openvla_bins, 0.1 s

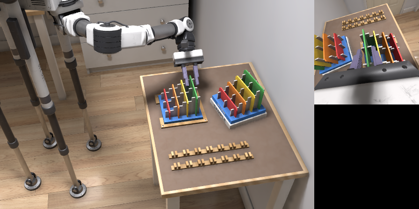R 133 -83 1422, 14 98 -12, -99 13 -8, 28. Base. Camera 1881, -3 -70 -72

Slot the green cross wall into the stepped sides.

128 125 125 128 128 128 65 128 128 128
